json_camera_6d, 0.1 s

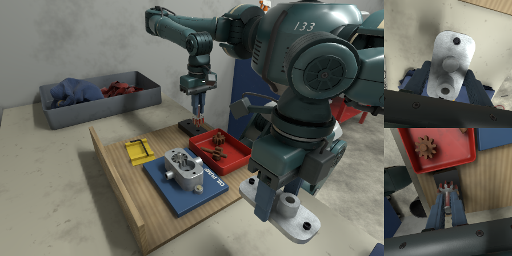R 21 -59 720, 0 85 53, -83 29 -47, 11. L 132 113 336, -1 86 51, 83 -28 48, 58. Base. Camera 432, 1 -86 -51
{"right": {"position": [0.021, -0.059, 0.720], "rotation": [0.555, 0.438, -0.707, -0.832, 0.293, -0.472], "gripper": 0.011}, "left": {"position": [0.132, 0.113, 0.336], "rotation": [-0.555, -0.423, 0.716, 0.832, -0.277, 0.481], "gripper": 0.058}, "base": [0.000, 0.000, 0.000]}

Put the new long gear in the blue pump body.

{"right": {"position": [0.017, -0.078, 0.684], "rotation": [0.555, 0.438, -0.707, -0.832, 0.292, -0.473], "gripper": 0.000}, "left": {"position": [0.132, 0.113, 0.335], "rotation": [-0.555, -0.423, 0.716, 0.832, -0.276, 0.481], "gripper": 0.048}, "base": [0.000, 0.000, 0.000]}
